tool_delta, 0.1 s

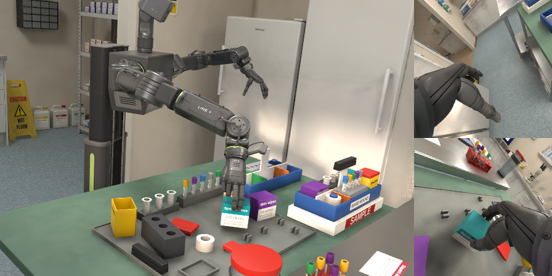R 121 468 1072, 0 100 0, -6 0 -100, 48, tips 13 9 105, 20 70 106, 5 70 105, -8 34 49, -18 33 45. L 251 323 1994, 0 100 0, -95 0 30, 81, tips 13 10 103, 18 -89 104, 3 -90 105, -11 -90 102, -24 -88 86. Base. Camera 552, 2 27 96, 100 -9 0

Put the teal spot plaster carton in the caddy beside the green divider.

R502487445500500495485t501510499i500497500m500495499r499501499l500500499 L500500500500500500500 B500500500
